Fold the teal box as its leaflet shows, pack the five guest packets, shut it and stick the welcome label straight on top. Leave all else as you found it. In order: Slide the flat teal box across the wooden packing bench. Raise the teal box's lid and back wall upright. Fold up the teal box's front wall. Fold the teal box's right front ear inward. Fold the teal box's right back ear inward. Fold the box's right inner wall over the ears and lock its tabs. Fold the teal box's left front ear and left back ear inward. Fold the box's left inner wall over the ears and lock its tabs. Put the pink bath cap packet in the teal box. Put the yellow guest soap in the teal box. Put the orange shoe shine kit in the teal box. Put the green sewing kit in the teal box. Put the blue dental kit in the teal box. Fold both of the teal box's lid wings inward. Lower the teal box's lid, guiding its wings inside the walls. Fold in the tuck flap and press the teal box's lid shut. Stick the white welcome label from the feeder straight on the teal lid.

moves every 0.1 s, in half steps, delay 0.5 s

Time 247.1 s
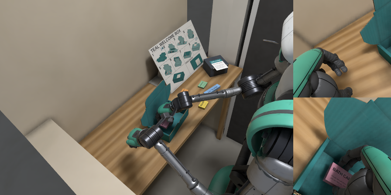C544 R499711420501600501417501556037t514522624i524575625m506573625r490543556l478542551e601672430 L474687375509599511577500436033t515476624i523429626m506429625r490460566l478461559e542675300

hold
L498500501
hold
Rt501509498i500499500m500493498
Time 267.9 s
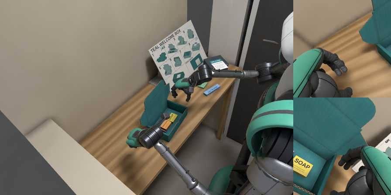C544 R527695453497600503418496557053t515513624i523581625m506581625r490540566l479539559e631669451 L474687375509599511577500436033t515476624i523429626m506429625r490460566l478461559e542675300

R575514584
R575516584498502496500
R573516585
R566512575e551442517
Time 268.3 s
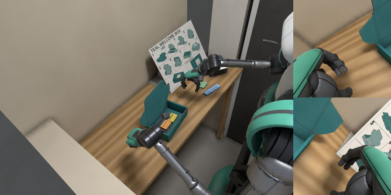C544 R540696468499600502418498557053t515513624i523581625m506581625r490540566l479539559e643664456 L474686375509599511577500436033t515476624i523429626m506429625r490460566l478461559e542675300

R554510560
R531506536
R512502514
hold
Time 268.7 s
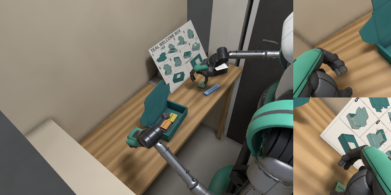C544 R555699484500600501419499558053t515513624i523581625m506581625r490540566l479539559e658654460 L474686375509599511577500436033t515476624i523429626m506429625r490460566l478461559e542675300

hold
R500500500
R500504500
R495528503
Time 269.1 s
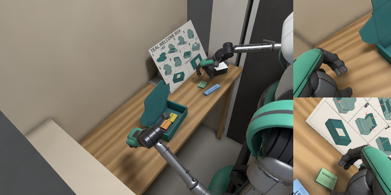C544 R564701495500600501419500558053t515513624i523581625m506581625r490540566l479539559e667644463 L474686375509599511577500436033t515476624i523429626m506429625r490460566l478461559e542675300

R487552506
R487564506
R492560502
R497552499500500500500
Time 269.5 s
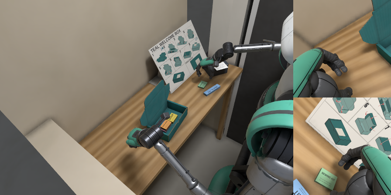C544 R564701495501600501419500558053t515513624i523581625m506581625r490540566l479539559e667644463 L474686375509599511577500436033t515476624i523429626m506429625r490460566l478461559e542675300

R500544500
R503526501
R502510499500500500500
hold
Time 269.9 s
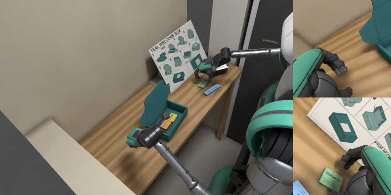C544 R562711496501600501419500558053t515513624i523581625m506581625r490540566l479539559e664650461 L474686375509599511577500436033t515476624i523429626m506429625r490460566l478461559e542675300

R500500500
hold
Rt500505500i500495500m500495500
hold
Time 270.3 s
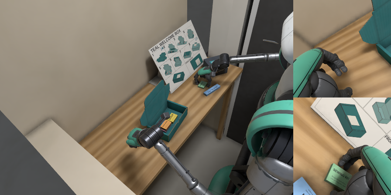C544 R561718496501600501419500558053t515513624i523581625m506581625r490540566l479539559e662654459 L474686375509599511577500436033t515476624i523429626m506429625r490460566l478461559e542675300

Rt500505500m500495500
Rt500504500i500495500m500495500
Rt500504500m500495500
Rt500504500i500495500m500495500
Rt500504500i500495500m500495500
Rt500499500m501500500
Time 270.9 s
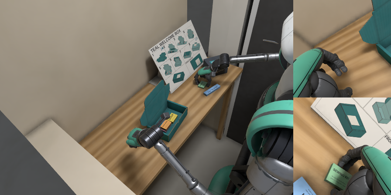C544 R561718496501600501419500558045t515517624i523577625m506576625r490540566l479539559e662654459 L474686375509599511577500436033t515476624i523429626m506429625r490460566l478461559e542675300

Rt500503500i500499500m500498500
Rt501511498i500497499m500496498r500500498l500500499
Rt501519496i499494498m499492497r500500497l501500497
Rt502520495i499492498m499491497
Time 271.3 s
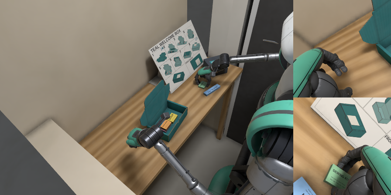C544 R561718496501600501419500558038t515520624i523573625m506572625r490540566l479539559e662654459 L474686375509599511577500436033t515476624i523429626m506429625r490460566l478461559e542675300

R500484500i499491498m500490497r500500497l501501497
R500458500t501518496r500500497l501501497
R492434493m500490497
R480426478r500501497l500500498
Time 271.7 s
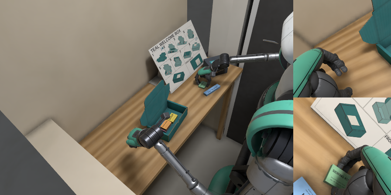C544 R562718496501600501419500558036t515520624i524572625m506571625r490540565l478539559e662654459 L474686375509599511577500436033t515476624i523429626m506429625r490460566l478461559e542675300

R463434456
R445454433r500501497l500500498
R433472417
R428478413500498500500
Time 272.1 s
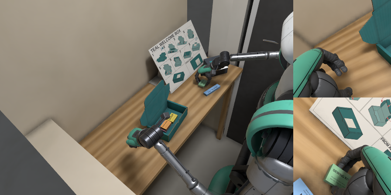C544 R562713496501600501419500558035t515522624i523571625m507571625r490540561l479540555e663652460 L474686375509599511577500436033t515476624i523429626m506429625r490460566l478461559e542675300

R429476410r500501498l500501499
R429476410
R429478410
R429482410
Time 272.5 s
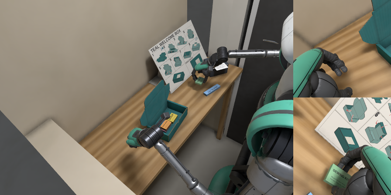C544 R553702486501600501419500558035t515522624i523571625m506571625r490541558l479540553e660653461 L474686375509599511577500436033t515476624i523429626m506429625r490460566l478461559e542675300

R429490410498498501500
R429496410
R429502410
R429504410e416512461
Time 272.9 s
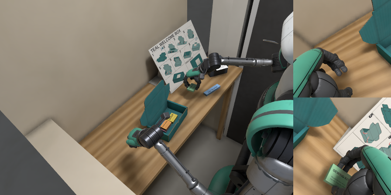C544 R539697468501600501418500558035t515522624i523571625m506571625r490542556l478541551e646662457 L474686375509599511577500436033t515476624i523429626m506429625r490460566l478461559e542675300

R434504416
R441502426500498500500
R458504447
R481500474
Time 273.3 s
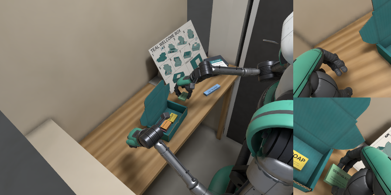C544 R525695450501600500418500557035t515522624i523571625m506571625r490542556l478541551e629669451 L474686375509599511577500436033t515476624i523429626m506429625r490460566l478461559e542675300

R496500493
hold
hold
R492528506
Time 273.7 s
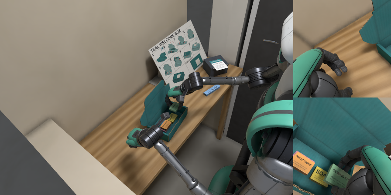C544 R511696433501600500417501556035t515522624i523571625m506571625r490542556l478541551e611671441 L474687375509599511577500436033t515476624i523429626m506429625r490460566l478461559e542675300

R486554512
R486570512
R491564509
R495556504
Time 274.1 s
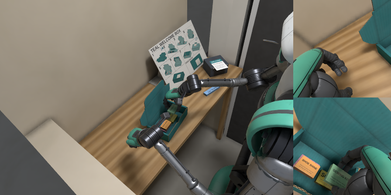C544 R511696432501600500417500556035t515522624i523571625m506571625r490542556l478541551e611671441 L474686375509599511577500436033t515476624i523429626m506429625r490460566l478461559e542675300

R499542503
R500524500
hold
R502504499
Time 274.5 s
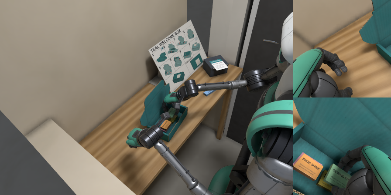C544 R508707434501600500417501556035t515522624i523571625m506571625r490542556l478541551e611672440 L474687375509599511577500436033t515476624i523429626m506429625r490460566l478461559e542675300

hold
hold
Rt500509498i500496499m500495499
Rt501500500i500500501m500499500
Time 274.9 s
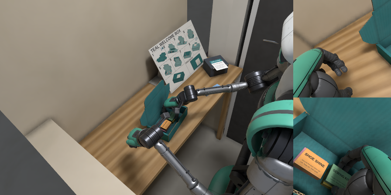C544 R508714435500600500417500556034t515522624i523571625m506571625r490542556l478541551e612673438 L474686375509599511577500436033t515476624i523429626m506429625r490460566l478461559e542675300

Rt500499500i500501500m500501500
Rt500499500i500502500m500502500
Rt500499500i500502500m500502500
Rt500498500i500503500m500503500
Rt500495500i500505500m500505500r500500503l500499503
Rt500496500i500503500r500499504
Rt500498500i500502500r500497505l501498504
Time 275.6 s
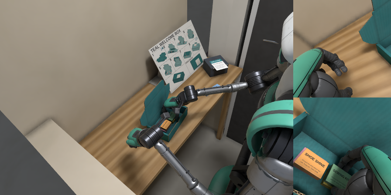C544 R508714435500600500417500556038t515519624i524573625m506572625r490542556l478541551e612673438 L474686375509599511577500436033t515476624i523429626m506429625r490460566l478461559e542675300

Rr500499505l501499505
R502482499r500500504
R502452499r500501503
R504424498r500500502l500500502e490488516
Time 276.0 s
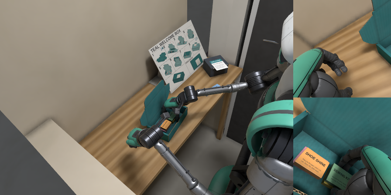C544 R508714435501600500417500556045t515516624i524577625m506576625r490542558l478540553e612673438 L474686375509599511577500436033t515476624i523429626m506429625r490460566l478461559e542675300

R506410499500502500500r500500502e485484519
R528420515500506500500
R560450540499510498500r500500501
R586480562501514497500
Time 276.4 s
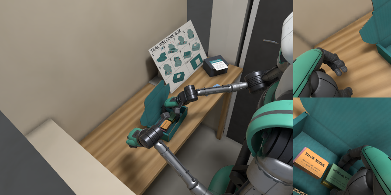C544 R508712434501600500417500556048t515515624i524578625m506578625r490540564l479539558e612673438 L474686375509599511577500436033t515476624i523429626m506429625r490460566l478461559e542675300

R595494571502516499500
R598498572500516500500
R598500572499516498500
R597504570499516498500
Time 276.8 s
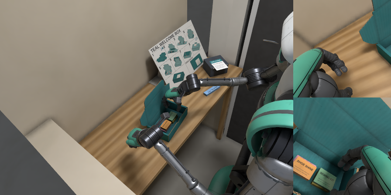C544 R512696436500600500419500558048t515515624i524578625m506578625r490541566l479539559e611671442 L474687375509599511577500436033t515476624i523429626m506429625r490460566l478461559e542675300

R596508569502516499500e600470527
R598514568502516499500e604460525
R599516570500516500500
R600518567499516498500
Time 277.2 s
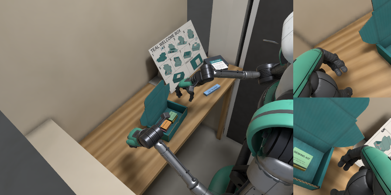C544 R530695450500600501425500566048t515515624i524578625m506578625r490540566l479539559e628671448 L474686375509599511577500436033t515476624i523429626m506429625r490460566l478461559e542675300

R600518567499516498500
R591516562502516499500
R581512556502514499500
R557508539502510499500
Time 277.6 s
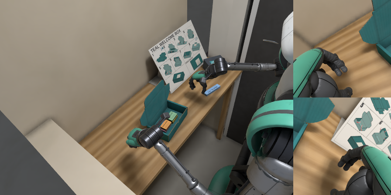C544 R550697463500600501433500574048t515515624i524578625m506578625r490540566l479539559e648665453 L474686375509599511577500436033t515476624i523429626m506429625r490460566l478461559e542675300

R529504519
hold
hold
hold
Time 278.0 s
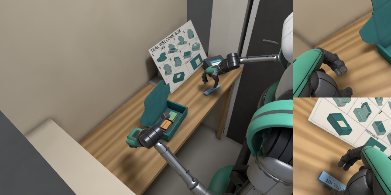C544 R569700476500600501442500581048t515515624i524578625m506578625r490540566l479539559e668654455 L474686375509599511577500436033t515476624i523429626m506429625r490460566l478461559e542675300

R495526504
R491554509
R491566509
R494558505500498500500
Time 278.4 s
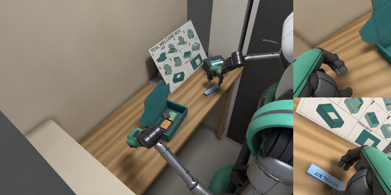C544 R574701480500600501444499583048t515515624i524578625m506578625r490540566l479539559e674649454 L474686375509599511577500436033t515476624i523429626m506429625r490460566l478461559e542675300

R499550503e494514492
R500544500500500500500e495510494
R502528499e497508495
hold
